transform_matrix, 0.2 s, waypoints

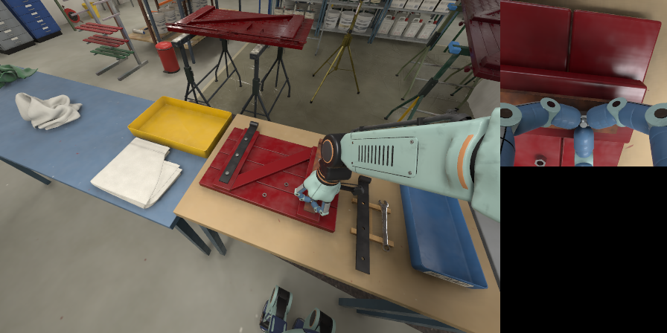R 347 181 47, 0 0 -100, -96 29 0, 8, tips 0 -12 132, 10 6 132, -10 6 132. Base. Camera 39 244 582, 52 27 -81, 46 -89 0
matrix: -0.287 -0.958 -0.003 0.347 -0.958 0.287 -0.005 0.181 0.005 0.001 -1.000 0.047; gripper: 0.008; thumb: 0.000 -0.012 0.132; index: 0.010 0.006 0.132; middle: -0.010 0.006 0.132
base: 0.000 0.000 0.000

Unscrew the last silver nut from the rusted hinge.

matrix: -0.466 -0.885 -0.008 0.347 -0.885 0.466 -0.006 0.181 0.009 0.004 -1.000 0.045; gripper: 0.014; thumb: 0.000 -0.016 0.132; index: 0.014 0.007 0.132; middle: -0.013 0.009 0.132
